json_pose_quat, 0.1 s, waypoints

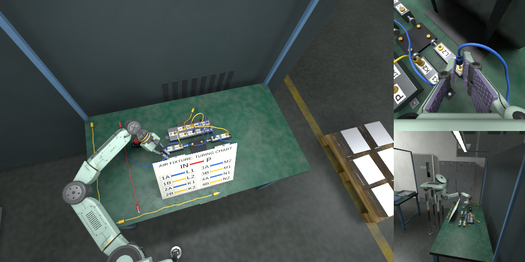R 665 -239 116, -47 -51 -72, -72 69 -2, 12. Base. Camera 294 -223 1189, 39 -19 -90, -28 -96 8
{"arm": {"position": [0.665, -0.239, 0.116], "rotation": [0.342, 0.360, -0.854, 0.157], "gripper": 0.012}, "base": [0.000, 0.000, 0.000]}

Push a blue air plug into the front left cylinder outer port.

{"arm": {"position": [0.665, -0.239, 0.115], "rotation": [0.343, 0.364, -0.852, 0.157], "gripper": 0.000}}
